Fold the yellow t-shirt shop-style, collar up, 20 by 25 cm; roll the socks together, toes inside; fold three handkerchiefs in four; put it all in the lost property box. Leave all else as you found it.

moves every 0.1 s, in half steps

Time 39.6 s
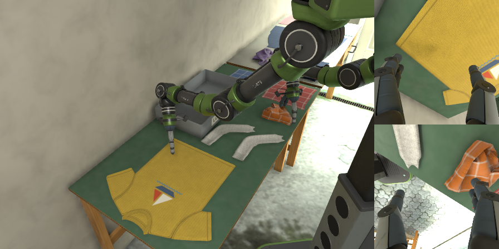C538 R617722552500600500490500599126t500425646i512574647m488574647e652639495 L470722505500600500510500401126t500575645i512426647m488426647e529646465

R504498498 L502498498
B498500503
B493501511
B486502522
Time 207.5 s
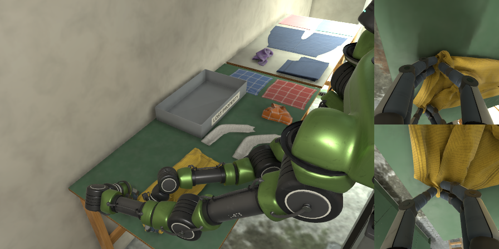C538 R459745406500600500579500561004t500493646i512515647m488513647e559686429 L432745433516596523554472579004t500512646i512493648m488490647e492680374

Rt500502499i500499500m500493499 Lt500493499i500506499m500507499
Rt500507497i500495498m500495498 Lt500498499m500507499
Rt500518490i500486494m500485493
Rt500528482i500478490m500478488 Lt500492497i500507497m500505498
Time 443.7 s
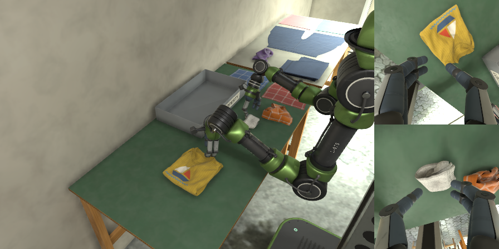C538 R572726563506600506572491569055t500463645i512536647m488535647e644680513 L510695460486599510486488598035t500527646i512474646m488475647e590684408

hold
hold
hold
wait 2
R496508488502492500500t500502500i500498500m500497500
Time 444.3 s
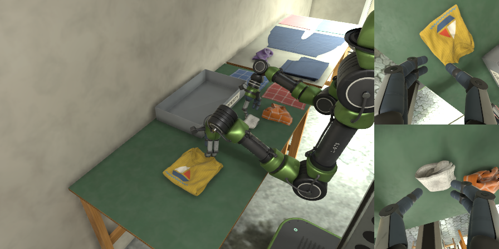C538 R572726563506600506572491569055t500463645i512536647m488535647e644680513 L510695460486599510486488598035t500527646i512474646m488475647e590684408

R489516477502482500500t500511500i500489500m500489500
R484522468504474498500t500512500i500488500m500488500
R484524468504472498500t500512500i500488500m500489500
R486524472504472498500t500502500i500498500m500497500
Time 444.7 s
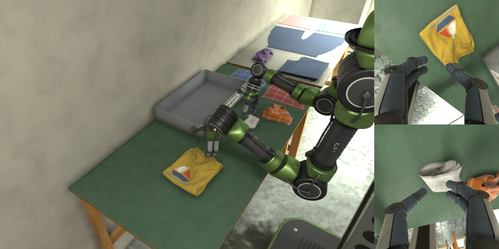C538 R570729559507599508564490576033t500474645i512525647m488525647e643680512 L510695460486599510486488598035t500527646i512474646m488475647e590684408

R489526475502472498500t500506499i500495499m500495499
R491528481502472500500t500501500i500499500m500499500
R494530487502474500500t500505499i500496499m500496499
R497530492502482500500t500500501i500499500m500499500
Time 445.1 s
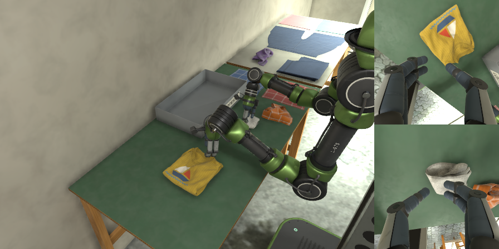C538 R568734556506599510551488585027t500478645i512522646m488522646e641679511 L510695460486599510486488598035t500527646i512474646m488475647e590684408

R499530496t500503500i500498500m500497500
R502532498t500499501i500501501m500501501
R502532500i500500501m500501500
R502524500
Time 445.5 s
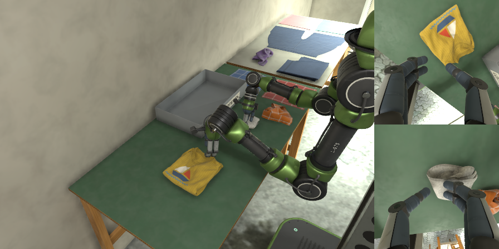C538 R568739556506599511547487587026t500478645i512522647m488521647e641679511 L510695460486599510486488598035t500527646i512474646m488475647e590684408

hold
hold
hold
hold
Rt500505500i500494500m500496501
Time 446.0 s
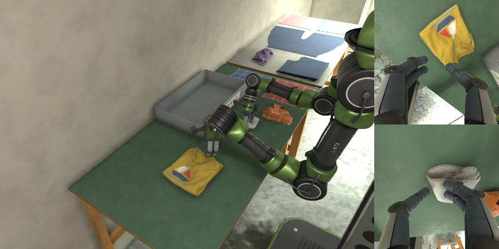C538 R568741556506599511547487587026t500478646i512521647m488521646e641679512 L510695460486599510486488598035t500527646i512474646m488475647e590684408

R504498501
Rt500506500i500494500m500495500
R504498503t500506500i500494500m500494500
Rt500505500i500494500m500494500
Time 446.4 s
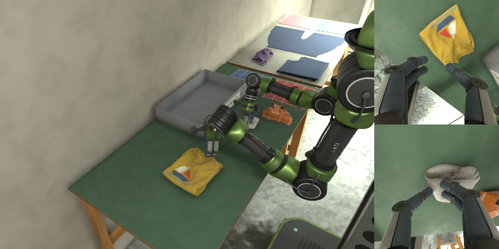C538 R568741556506599511547487587013t500485646i512514647m488516647e641679512 L510695460486599510486488598035t500527646i512474646m488475647e590684408

R502500504t500505500i500494500m500494500
Rt500506500i500493500m500494500
R502498504t500505500i500493500m500494500
R502498502t500506500i500493500m500494500
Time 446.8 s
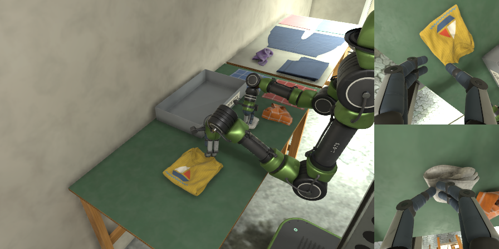C538 R568741557506599511547487587000t500491646i512507647m488509647e641679512 L510695460486599510486488598035t500527646i512474646m488475647e590684408

Rt500506499i500493499m500494499
Rt500506500i500494499m500493499
Rt500505500m500494500
Rt500503498i500496498m500497499
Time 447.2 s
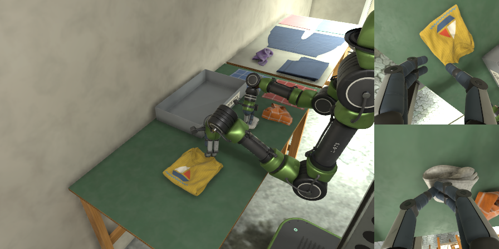C538 R568741557506599511547487587000t500495647i512504648m488504648e641679512 L510695460486599510486488598035t500527646i512474646m488475647e590684408

Rt500509496i500491497m500493497
Rt500513494i500488495m500490495
Rt500513494
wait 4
R504492503498504502500
R509484507496506502500
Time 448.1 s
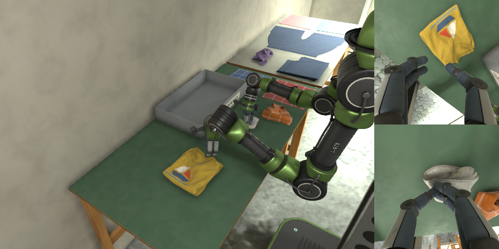C538 R569740557506599511548488587000t500497646i512502648m488503647e641679512 L510695460486599510486488598035t500527646i512474646m488475647e590684408

R512478513495510505500
R512476515495512505500
R510476515493512505500
R510476513492512503500
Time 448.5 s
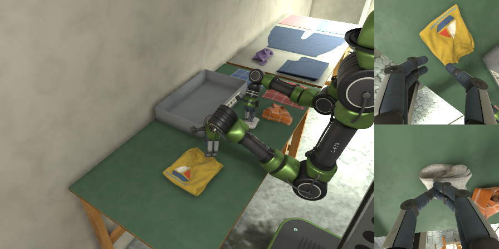C538 R570737559504600507554492584000t500497646i512502648m488503647e642679513 L510695460486599510486488598035t500527646i512474646m488475647e590684408

R510476515492512503500
R510478513494512503500
R507484509496508502500t500498500i500502499m500501500
R507490505498506502500
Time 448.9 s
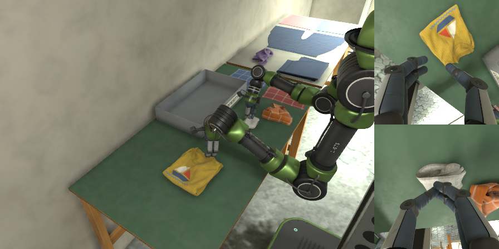C538 R571734561503600504558496581000t500496646i512502648m488503647e643679514 L510695460486599510486488598035t500527646i512474646m488475647e590684408

hold
R502498500
Rt500501499i500499499m500499499
hold
Rt500502499
Ri500498499m500498499
Rt500503499
hold
hold
Rt500502499
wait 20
R499500496500498500500
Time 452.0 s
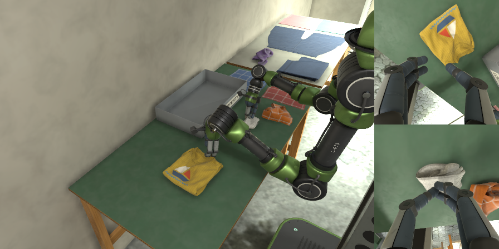C538 R571733562502600503559496580000t500496645i512504646m488504646e643679514 L510695460486599510486488598035t500527646i512474646m488475647e590684408

R494502487502490498500t500500499i500500499m500500499
R489504475506478497500t500494500i500506500m500506500
R486506468509470495500t500487500i500512500m500512500
R486510468509468495500t500486501i500513501m500513501
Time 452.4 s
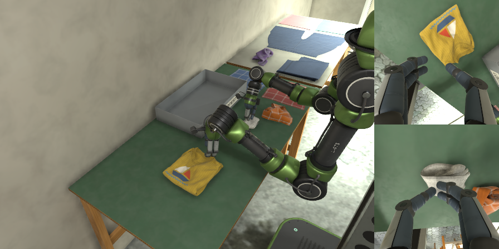C538 R570734558503600507550492586006t500488645i512511646m488511646e642679513 L510695460486599510486488598035t500527646i512474646m488475647e590684408

R490514471509468495500
R493516479509470495500
R496518486508478497500
R499522494504486498500
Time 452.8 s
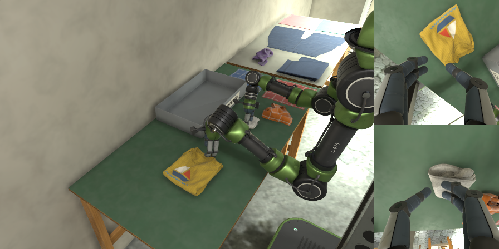C538 R568737555505599512536487593020t500481645i512518647m488517647e641679512 L510695460486599510486488598035t500527646i512474646m488475647e590684408

R500526498
R502530500
R502534500
R502536500
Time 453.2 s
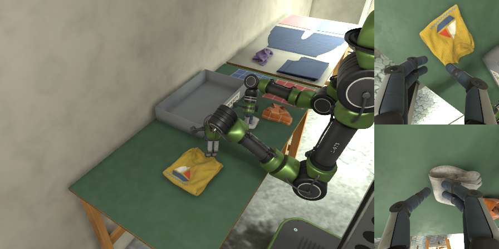C538 R568742555505599512534487593020t500481645i512518647m488518647e640679512 L510695460486599510486488598035t500527646i512474646m488475647e590684408

R502526500
R502514500
hold
Rm500501500
Ri500501500
hold
Rm500501500
